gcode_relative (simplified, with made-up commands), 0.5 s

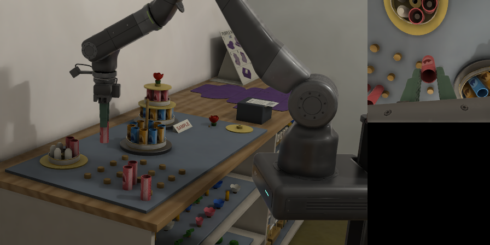R 587 -283 134, -1 0 -100, -10 -99 0, 24. Base. Camera 524 1281 595, -11 -95 -28, -99 9 5

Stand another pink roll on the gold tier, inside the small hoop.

G91 G1 X114.3 Y-17.6 Z19.0 A0.0 B-0.4 C11.8 S20.9
